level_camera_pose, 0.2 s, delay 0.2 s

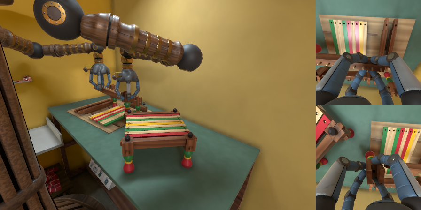R -178 319 936, 0 100 0, -22 0 98, 33, tips 0 -20 172, 34 -8 176, -5 32 176, -18 -1 173. L -404 309 1095, -1 100 0, -98 -1 -21, 24, tips 0 23 176, 20 6 175, -4 -21 176, -20 -7 175. Base. Camera 517, 1 37 93, 100 -3 0
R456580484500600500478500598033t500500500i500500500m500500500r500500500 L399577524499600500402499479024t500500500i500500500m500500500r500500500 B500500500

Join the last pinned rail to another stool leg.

R455580484498600501481498598018t501501500i461521473m518462473r502505499 L399578524501600499403501477008t497476484i470475477m522534474r530527478
